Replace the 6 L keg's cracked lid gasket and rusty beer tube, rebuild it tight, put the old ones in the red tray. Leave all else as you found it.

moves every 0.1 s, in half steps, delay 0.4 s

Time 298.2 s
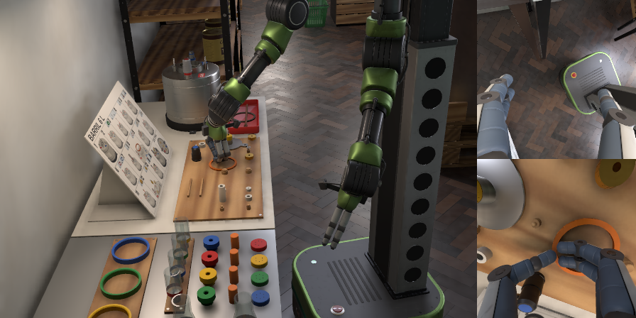C528 R473717655497600506550507414001t500491629i512509631m488509631e535604675 L556717555474594522535488593126t500575645i512426647m488426647e589614590

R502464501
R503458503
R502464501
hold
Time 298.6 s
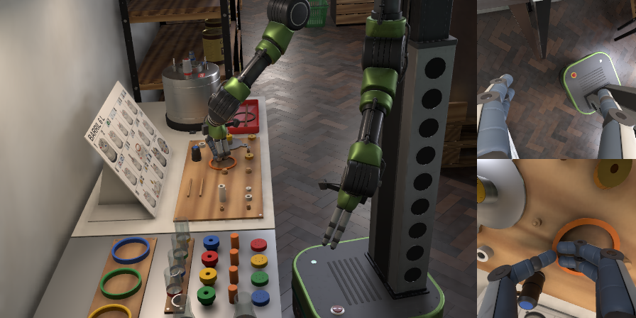C528 R473716655497600506550507414001t500491629i512509631m488509631e537606676 L556717555474594522535488593126t500575645i512426647m488426647e589614590

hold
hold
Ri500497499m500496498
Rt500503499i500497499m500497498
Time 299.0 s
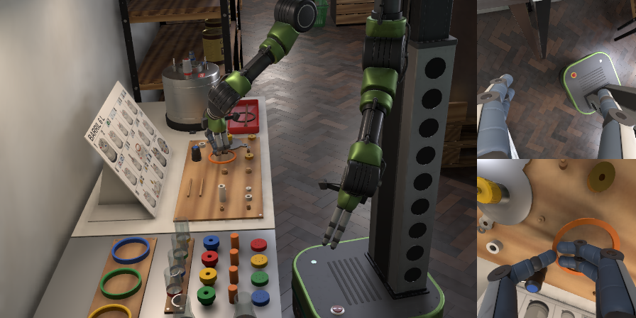C528 R473710655497600506550507414001t500491629i512509631m488509631e542608680 L556717555474594522535488593126t500575645i512426647m488426647e589614590

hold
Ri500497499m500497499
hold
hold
